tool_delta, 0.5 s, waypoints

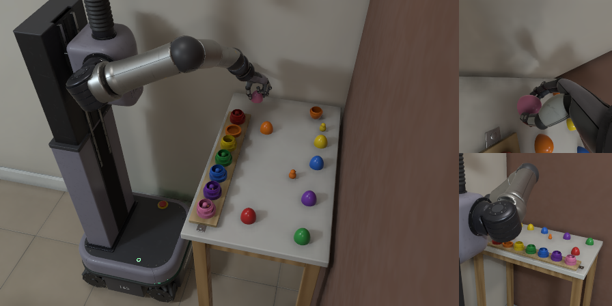R 95 910 1219, 0 100 0, 93 0 38, 33, tips 13 17 104, 20 63 105, 6 64 105, -8 34 52. Base. Camera 1796, 0 70 72, 100 0 0

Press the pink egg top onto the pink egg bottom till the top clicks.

R367431491504502531485t501513497i499493499m500494498r500500497 B500500500
